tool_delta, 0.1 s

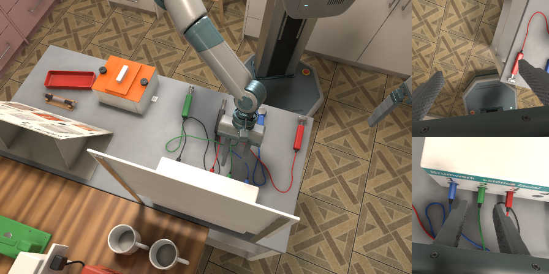R 79 895 315, -13 91 -40, -95 1 32, 44. L 486 665 354, 0 100 0, -100 0 -9, 128. Base. Camera 995, -1 91 42, 100 1 0

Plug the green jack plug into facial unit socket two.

R481499447499499500540 L500500500 B500500500
